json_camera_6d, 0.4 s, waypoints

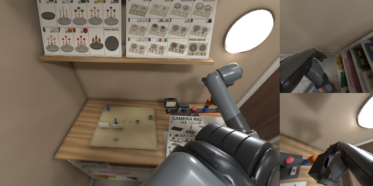R 463 10 632, 22 81 55, 52 -57 63, 74, tips 17 2 124, 28 93 125, 6 93 125, -14 42 56. L -358 779 526, 41 -1 91, 81 -46 -37, 96, tips 17 13 122, 29 -106 123, 6 -107 125, -18 -107 121. Base. Head -40 42. Camera 1656, 0 -74 -67
{"right": {"position": [0.463, 0.010, 0.632], "rotation": [-0.826, -0.140, 0.546, 0.517, -0.575, 0.635], "gripper": 0.074, "thumb": [0.017, 0.002, 0.124], "index": [0.028, 0.093, 0.125], "middle": [0.006, 0.093, 0.125], "ring": [-0.014, 0.042, 0.056]}, "left": {"position": [-0.358, 0.779, 0.526], "rotation": [-0.424, -0.888, 0.180, 0.806, -0.460, -0.374], "gripper": 0.096, "thumb": [0.017, 0.013, 0.122], "index": [0.029, -0.106, 0.123], "middle": [0.006, -0.107, 0.125], "ring": [-0.018, -0.107, 0.121]}, "base": [0.000, 0.000, 0.000], "head": [-0.697, 0.732]}

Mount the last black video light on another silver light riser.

{"right": {"position": [0.589, 0.018, 0.633], "rotation": [-0.546, -0.331, 0.769, 0.822, -0.389, 0.416], "gripper": 0.060, "thumb": [0.019, 0.026, 0.123], "index": [0.027, 0.080, 0.125], "middle": [0.006, 0.083, 0.124], "ring": [-0.013, 0.043, 0.056]}, "left": {"position": [-0.358, 0.779, 0.526], "rotation": [-0.424, -0.888, 0.180, 0.806, -0.460, -0.373], "gripper": 0.096, "thumb": [0.017, 0.013, 0.122], "index": [0.029, -0.106, 0.123], "middle": [0.006, -0.107, 0.125], "ring": [-0.018, -0.107, 0.121]}, "base": [0.000, 0.000, 0.000], "head": [-0.696, 0.732]}
